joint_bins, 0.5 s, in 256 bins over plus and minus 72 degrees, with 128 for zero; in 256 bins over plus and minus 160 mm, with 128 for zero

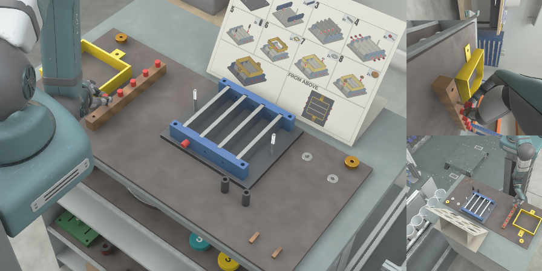R joints -34 74 131 -84 -63, 412 207 71, 75 -14 -64, 19 98 0, 1, tips 15 34 124, 17 57 125, 7 44 66. Torso joints 876. Base. Camera -243 -622 1079, 52 42 -74, 63 -78 0

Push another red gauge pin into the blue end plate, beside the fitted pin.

128 122 132 129 128 1 128 128 128 128 128 128 128 129 127 128 128 128 128
